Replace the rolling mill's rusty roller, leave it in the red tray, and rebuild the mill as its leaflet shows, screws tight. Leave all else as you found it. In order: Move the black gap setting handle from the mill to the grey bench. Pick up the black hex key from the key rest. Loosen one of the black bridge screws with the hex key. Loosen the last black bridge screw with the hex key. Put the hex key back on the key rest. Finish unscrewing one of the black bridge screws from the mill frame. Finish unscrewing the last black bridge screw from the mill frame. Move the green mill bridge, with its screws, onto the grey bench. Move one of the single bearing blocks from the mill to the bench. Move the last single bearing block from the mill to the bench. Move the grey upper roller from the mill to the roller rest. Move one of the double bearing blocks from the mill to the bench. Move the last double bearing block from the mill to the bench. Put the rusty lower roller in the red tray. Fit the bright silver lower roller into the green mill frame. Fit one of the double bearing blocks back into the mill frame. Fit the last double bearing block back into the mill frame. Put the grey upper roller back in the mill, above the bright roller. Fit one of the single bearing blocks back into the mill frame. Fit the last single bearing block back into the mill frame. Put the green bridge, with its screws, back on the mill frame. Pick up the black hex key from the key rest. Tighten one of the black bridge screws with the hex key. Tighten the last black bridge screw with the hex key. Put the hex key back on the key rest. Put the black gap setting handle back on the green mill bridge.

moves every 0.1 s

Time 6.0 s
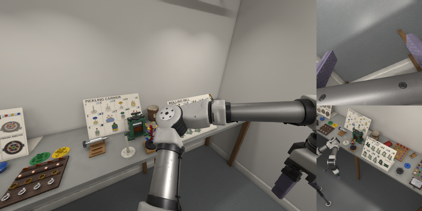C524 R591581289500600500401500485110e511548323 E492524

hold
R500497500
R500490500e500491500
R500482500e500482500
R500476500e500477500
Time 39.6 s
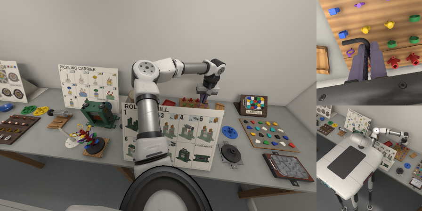C546 R566618370500600501400500508006e485548329 E509546

R446488489499485501500e448505487
R445488488499485501500e449505483
R446488488500485500500e451499478
R446488489500486500500e454495474
R446488489499486500500e455503474
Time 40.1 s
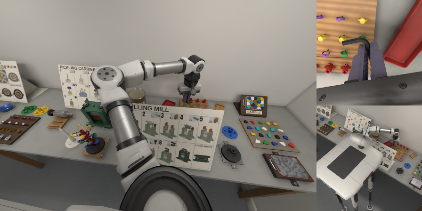C546 R538611364500600501402500482006e459548319 E509546

R446488488499485500500e457506472
R446488488499485500500
R446488488499485500500
R447488488500485500500
R447488488500485501500
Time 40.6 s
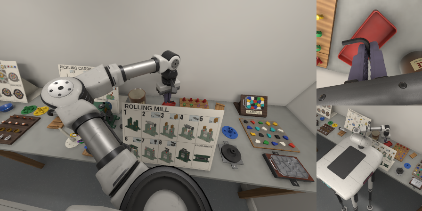C546 R510605357501600501410501456006e438548301 E509546

R446487489499486501500
R446488489499486500500
R447488489500486500500
R447488488500485500500
R447489488500485500500
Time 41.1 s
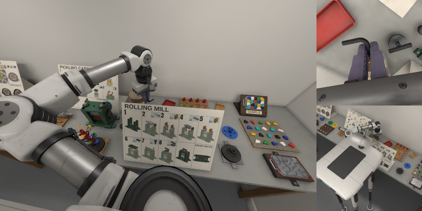C546 R481598351500600501425501434006e425547280 E509546

R446492488500485500500e487497462
R446495488499486501500e489497464
R446498488499486501500e491499466
R446502488500485500500
R445504488500485500500
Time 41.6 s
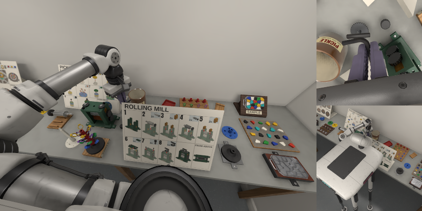C546 R453596345500600500446500416006e419547261 E509546

R445506488500485500500
R446506489500485501500
R446506489500486501500
R446507488500486500500
R447507488500486500500
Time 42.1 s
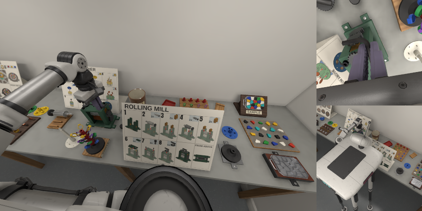C546 R424599338500600500470500405006e416551248 E509546

R449506489500486500500
R457505491500488501500
R468504493500491501500
R483502496
R494501499500499500500
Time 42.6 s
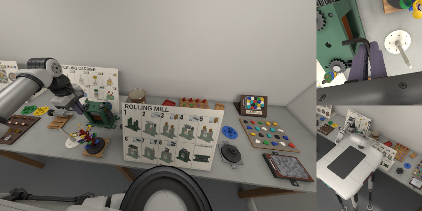C546 R404602334500600500488500401006e416553244 E509546

hold
hold
R500511500500500500508
R498522499
R497528499500499500500
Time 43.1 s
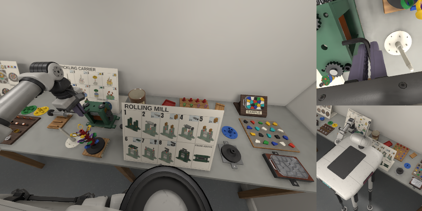C546 R403606334500600500488500401006e415555244 E509546

R498527501
R500521507
R501512513
R501501512
R501491510
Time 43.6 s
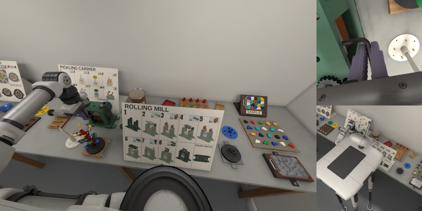C546 R403616336500600499488499401007e414560247 E509546

R502485509501499500508
R503484509
R503487511
R502491509501500500508
R501492507
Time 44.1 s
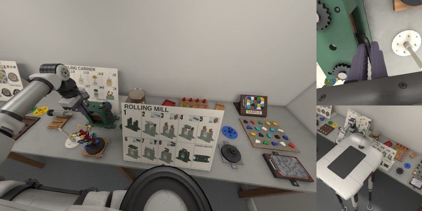C546 R403609340500600500489500401007e415557250 E509546

R501494507
R501495509
R501495511
R501500505501500500508
R500500501
